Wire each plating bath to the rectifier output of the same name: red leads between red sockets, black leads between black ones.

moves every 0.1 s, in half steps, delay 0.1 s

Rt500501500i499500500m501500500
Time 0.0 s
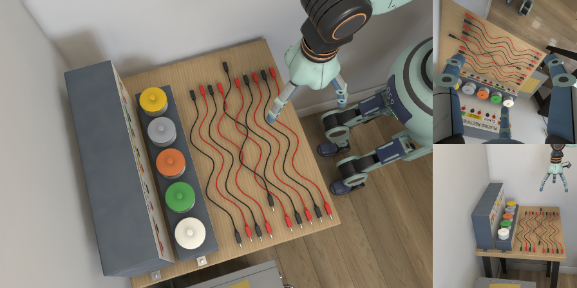C570 R537671342499600500522500402142t500418647i571541647m429541647e617605376

R500492500t500512500i490494500m510494500
R500482500
R500482500t500510499i491495499m509495499
Rt500507499i491495499m509495499
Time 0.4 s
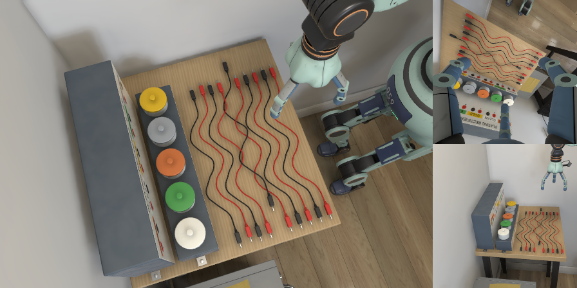C570 R537669342499600500522500402125t500429647i561535647m439535647e617605376

R500498500t500506500i490495500m510495500
Rt500505500i490494500m510494500
Rt500506500i489494500m511494500
Rt500507500i490494500m510494500
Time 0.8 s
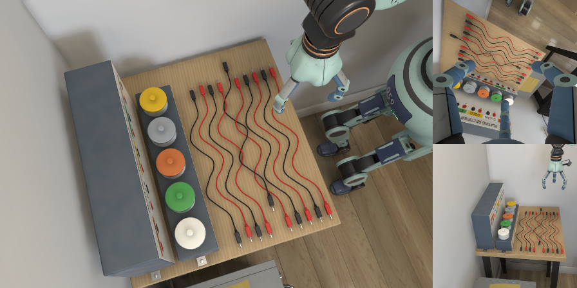C570 R537668342499600500522500402104t500437647i550529647m450529647e617605376

Rt500508500i490494500m510494500
Rt500508500i490494500m510494500
Rt500509500i490494500m510494500
Rt500509500i490494500m510494500
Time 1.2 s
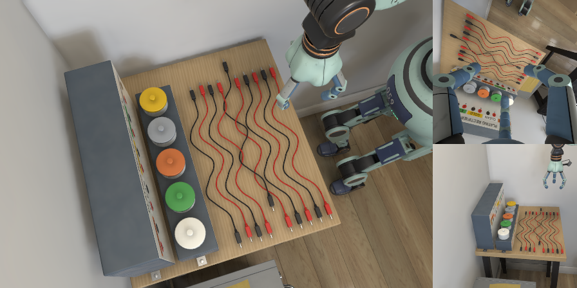C570 R537668342499600500522500402079t500446646i538522647m462522647e617605376

Rt500511500i490494500m510494500
R498500501501502502500t500512500i490494500m510494500
R491504505501506506500t500512500i489494500m511494500
R480506509503514510500t500512500i489494500m511494500
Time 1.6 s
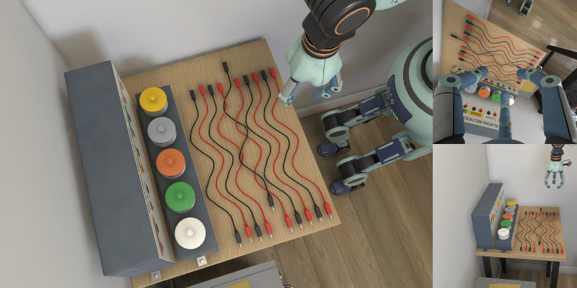C570 R536668342498600500521501402051t500460647i526515647m474515647e617605376

R470510515504520514500t500512500i494496500m506496500
R461512520504526519500t500512500i495497500m505497500
R452512525505532525500t500512500i497498500m503498500
R443512529504536530500t500504498i492496497m508496497
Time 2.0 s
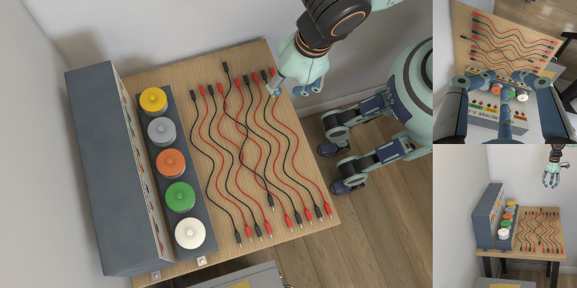C570 R529671346487599504504505400028t500475647i518510647m482510647e617605377

R437510532502538536500t500514493i479488488m521488488
R433506532498540540500t500505498i493496497m507496497
R429500529494540545500t500513495i487493492m513493492
R425496527489538548500t500496504i510507505m490507505
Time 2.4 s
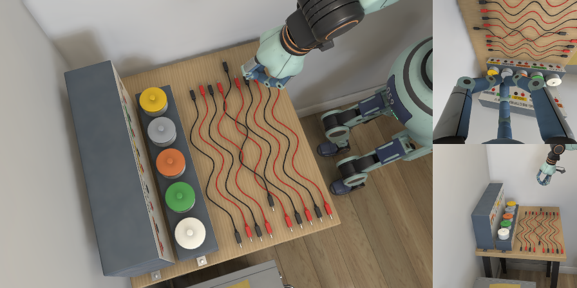C570 R514672353463592511474501403003t500486643i507503642m493503642e617605377

R426492520482536549500
R431488512474532552500t500493504i509506505m491506505
R437486499467524551500
R446484487461516548500
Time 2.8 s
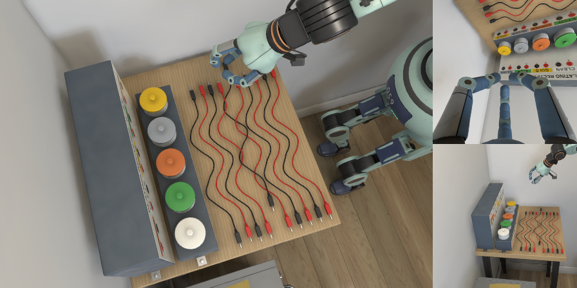C570 R498670356435575511455473415019t500482646i515509646m485509646e618605378

R457484474455510542500
R470488460448502534500
R483494447443494526500
R496504440442488515500
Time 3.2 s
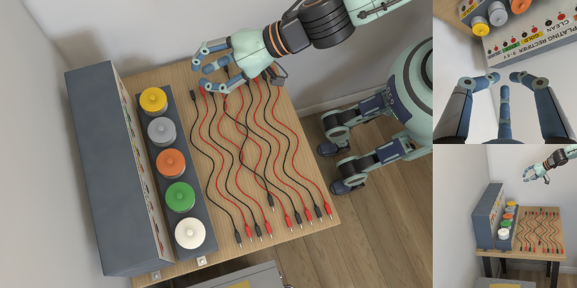C570 R489666349417555492463435434020t500482646i516509647m484509647e619604379

R504516435445484504500
R510530434448480493500
R518546434452476481500
R526566437458472471500
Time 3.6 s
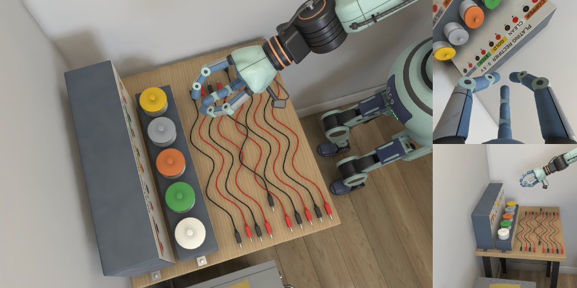C570 R490670334420546462469413461020t500482646i516509647m484509647e617605379

R533574433465472463500
R541584423471470454500
R552592417478468450500
R557598414486466448500
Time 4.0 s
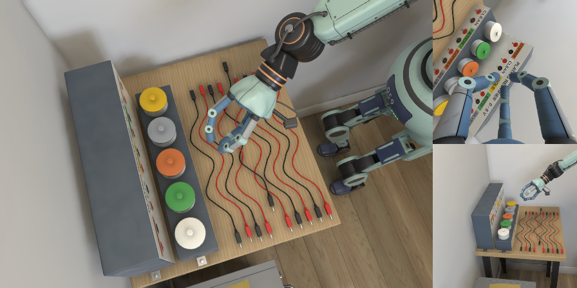C570 R498687318445553436451417474020t500482646i516509647m484509647e608609377

R561598418492468447500
R566596430501470449500
R564588447505474453500
R560580461508480458500
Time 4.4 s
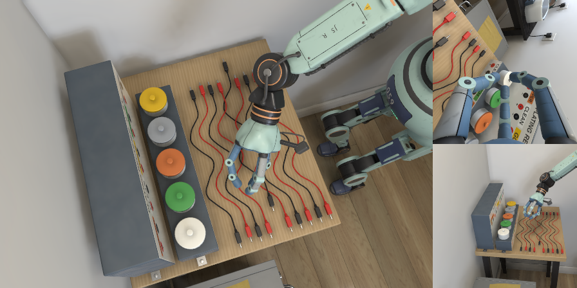C570 R513708302483565426430439463020t500482646i516509647m484509647e594618371

R552566474510484464500
R543552482509486472500
R531536489509490479500
R520524495506494487500
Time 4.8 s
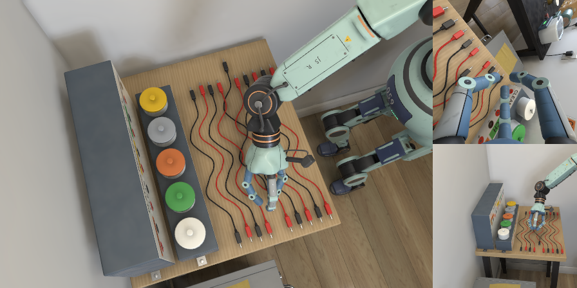C570 R524721297508571430422460452020t500482646i516509647m484509647e586626366

R511512498503498494500
hold
hold
hold
R481516495t500502499i497498498m503498498
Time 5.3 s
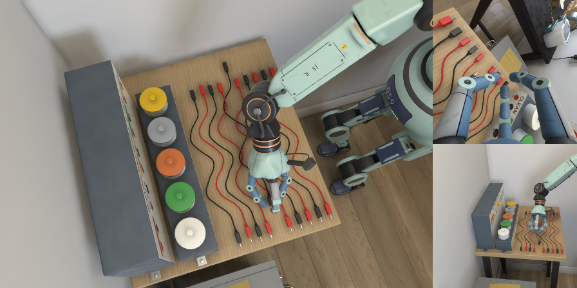C570 R526723296512572432421465450020t500482646i516509647m484509647e585628365

R463534489t500510496i487492493m513492493
R453546486t500504498i494497497m506497497
R450548485502500499500t500511495i486492492m514492492
R447548484t500495503i506504504m494504504
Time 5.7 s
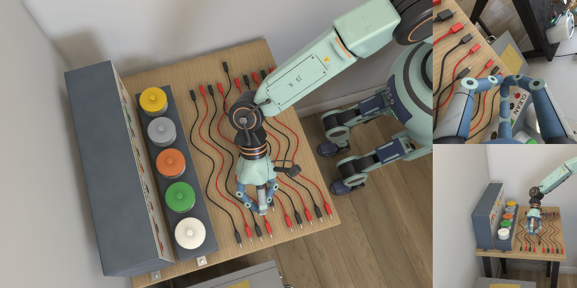C570 R518731294512572432421466449004t500488644i508504642m492504642e579635362

R449546483500500500500t500503500i496498499m504498499
R453544486t500494503i507505504m493505504
R461536488
R477522492
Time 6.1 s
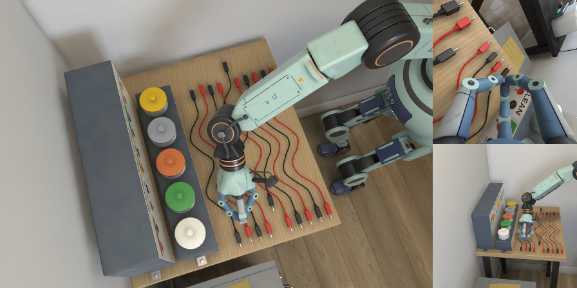C570 R508741291513572432421466448007t500487645i509505644m491505644e570649359

hold
hold
hold
hold
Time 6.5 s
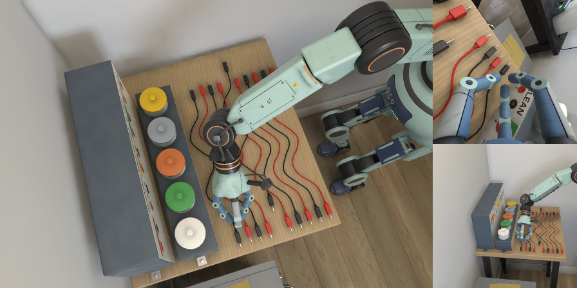C570 R506742290513572432421466449016t500484646i513508646m487508646e568653359

R502508483500502500500
R502514467498506501500
R502518460498508501500
R502518464498508501500
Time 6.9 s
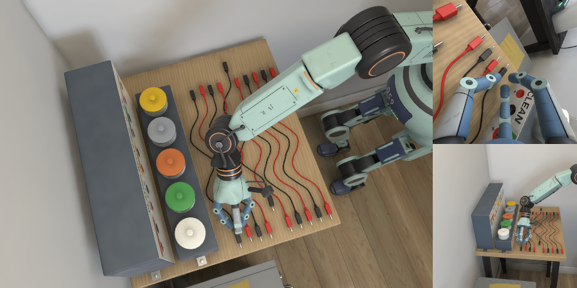C570 R506744286511572431420466451016t500484646i513508646m486508646e568654357

R504522475
R502528487500502500500
R497526495
R492518498
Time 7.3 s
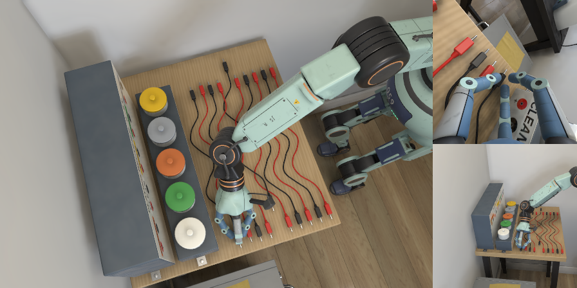C570 R506750281509572431418465454016t500484646i513508646m486508646e568657354

R496512500t500503498i496498498m504498498
R498508501t500507497i491495495m509494495
Rt500509496i486492492m514491492
R500506500t500508496i488493493m514490491
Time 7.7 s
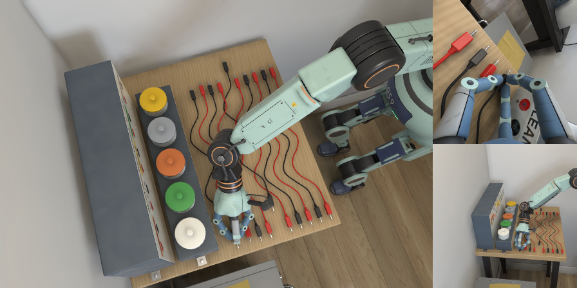C570 R506751281509572431418465454008t500488644i508505643m488509645e567660353

Rm513489492
Rt500508497i495497498m513488492
hold
R500494500m512487491
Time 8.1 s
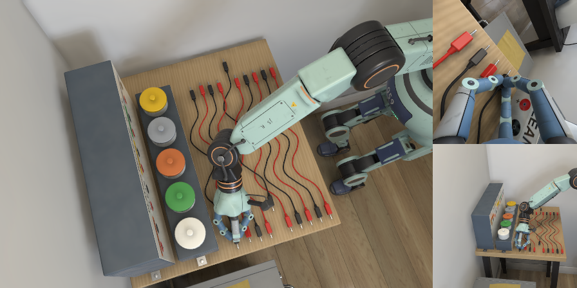C570 R505751281509572431418465454003t500489645i503502641m490509645e567660353

R501482502
R504464507t500507496i498500499m509489493
R508454514t500505497i501502501m507490495
R510450517
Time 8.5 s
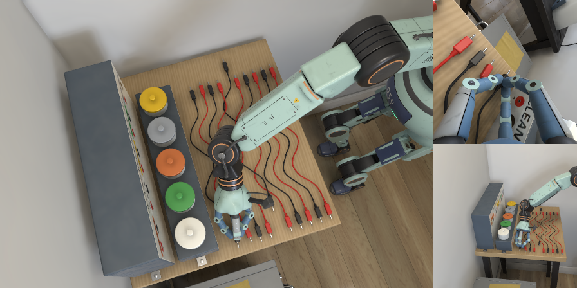C570 R506746282509572431418465454003t500488645i502502641m490508645e568657354

R509454516t500506497
R506472510t500505498i502501501m504492496
R502490503t500504498i504501501m503493497
hold
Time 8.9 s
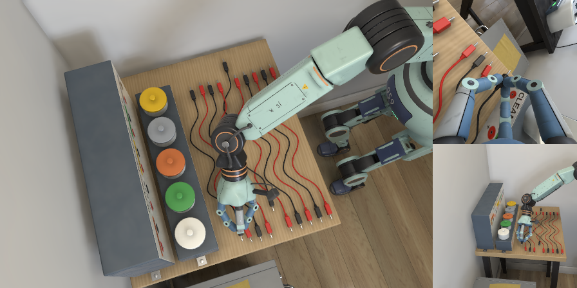C570 R508738284509572431418465454005t500487646i504503642m489507646e571649357

Rt500504498
R500498504500502500500m504494497
R507492519499514503500
R513482539498526504500
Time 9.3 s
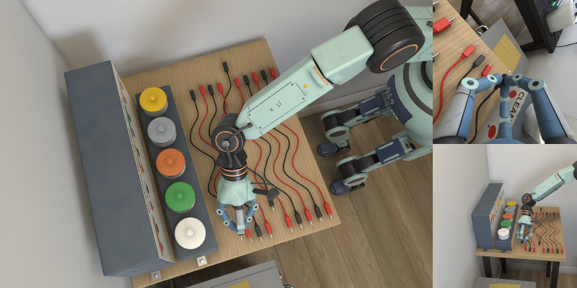C570 R508738285507572431418465455008t500486646i507504643m488507646e571649357

R521474557499538505500
R523470568500548507500i499500500
R523470572500552507500t500506497i497499499m506493496
R521474573501550506500t500507496i496498498m507492495
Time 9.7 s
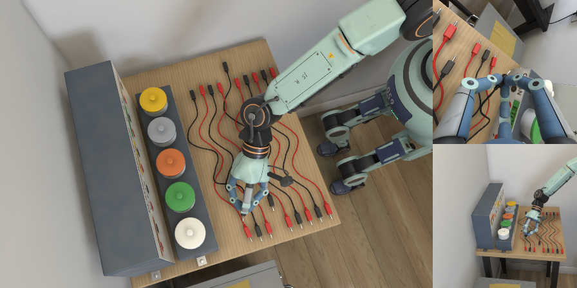C570 R511732298482570431410460483007t500486646i507504643m488507646e581633363

R514480568502548508500t500508496i495497497m509491494
R506486563502550508500t500509496i495497497m511490493
R497496559503550505500t500510495i495497497m512489492
R491500556503548505500
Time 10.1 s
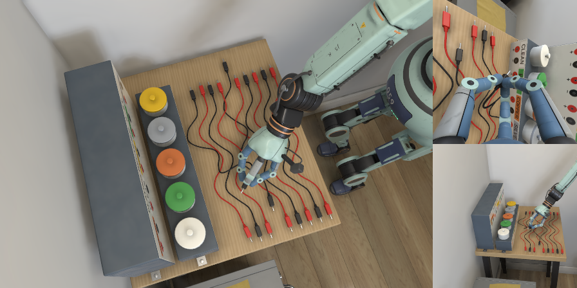C570 R513728313454569444412455517003t500487645i502501640m489507645e593620368

R481506550504544507500
R474510547504544507500i498499499
R469516546503544505500
R465518543505544504500
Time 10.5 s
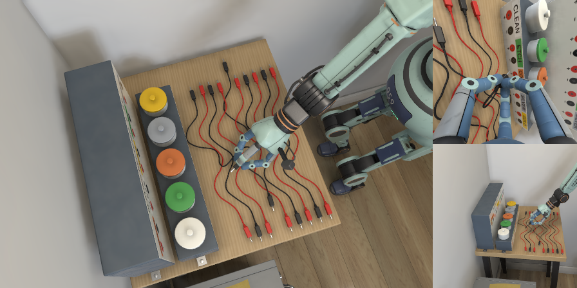C570 R508730324436567463424451543002t500487645i501501640m489507645e596618368

R459522545506546506500
R456526544506546506500
R453528539505542504500
R455532522504528502500
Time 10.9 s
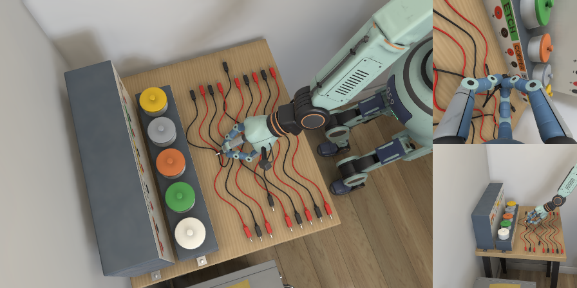C570 R499735334426566488443447563002t500487645i501501640m489507645e591622364

R457536506504516502500
R460534495t500508496i500499500m508489494
R465530492t500507497i503501502m506491496
R481518495
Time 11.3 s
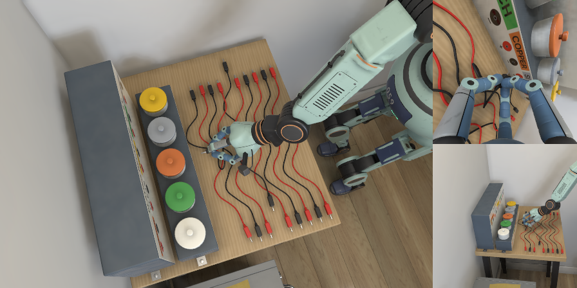C570 R490742335425566497450446567003t500487645i501501640m489507646e584630360

Ri500500501m510494495
R500498500t500504498i503502502m507496497
hold
Rt500505498i501501501m506494496
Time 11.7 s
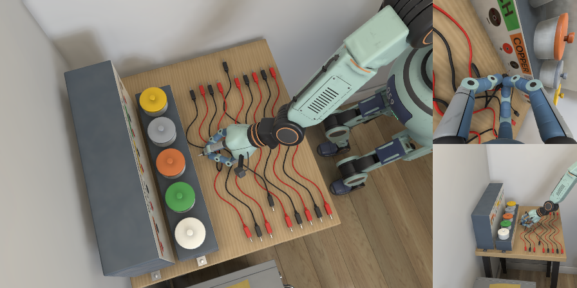C570 R489744335425566497450446567004t500487645i504502642m490508646e582633359

Ri501501501m505494497
hold
hold
R493500495499504505500
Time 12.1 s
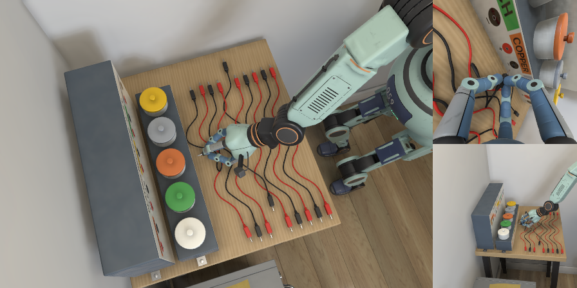C570 R489744335424565497450446568006t500487646i505503643m490508646e582633359

R488500491496508509500
R485500490497506506500
R484500493
R486500496499500503500
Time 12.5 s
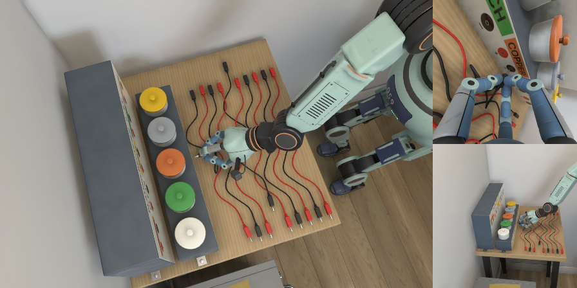C570 R486743334422562499455445570006t500487646i505503643m490508646e581634358

R488500495
R492500498
hold
Rt500506498i498499499m508493496
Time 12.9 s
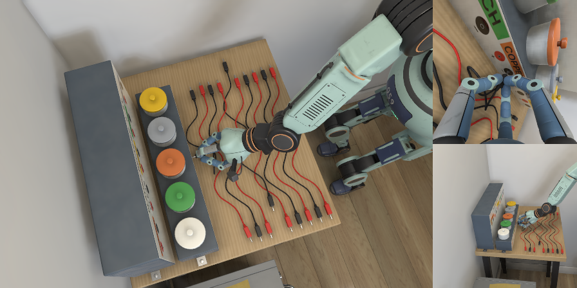C570 R484743333421561499456445570006t500487646i505503643m490508646e580636357

Rt500508497i496498498m509492495
Rt500509496i495497497m511491493
Rt500510495i494496496m513490492
Rt500512495i494496496m514489491
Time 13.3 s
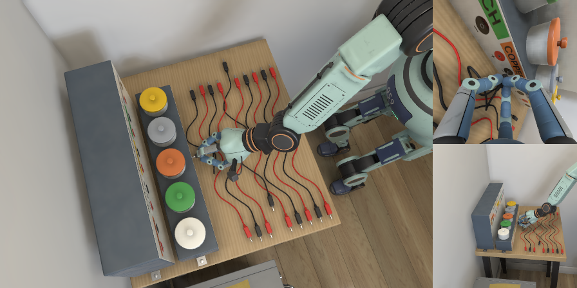C570 R484743333421561499456445570003t500488646i503502642m490508646e580636358

Rt500512494i493496495m515489490
hold
Rt500512494m515488490
R496502498t500515492i490494493m519486487
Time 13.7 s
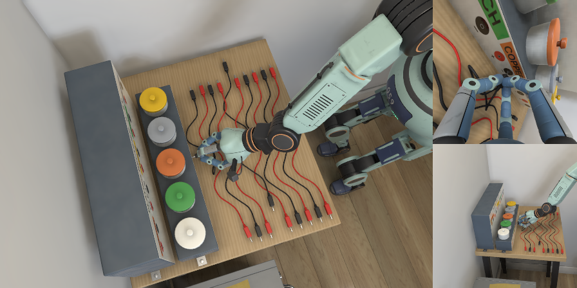C570 R484743333421561499456444570002t500488646i502502641m490509646e580636358

R491502496499500503500t500518490i486492490m523484483
R486502496t500519489i486492489
R485504497i488492490m524483482
R486502499i489493491m521483483
